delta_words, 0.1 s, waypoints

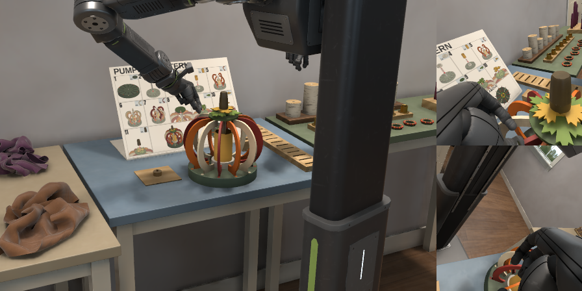R 249 375 1653, -1 100 -1, -44 -1 -90, 20, tips 14 17 90, 14 62 91, 5 37 62, -8 34 55, -18 33 50. L -50 471 1570, 50 87 -1, -12 6 -99, 2, tips 13 -29 103, 13 -51 104, 5 -36 62, -8 -34 55, -18 -33 49. Base. Camera 1472, 0 35 94, 100 -1 0

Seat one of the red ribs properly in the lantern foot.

R near 1 tipaway 0 close 1t500500501i501499501m500500499r500500500l500500500 L right 0 tipaway 0 open 4t499503501i499498501m500500501r500500501l500500501 B499500500
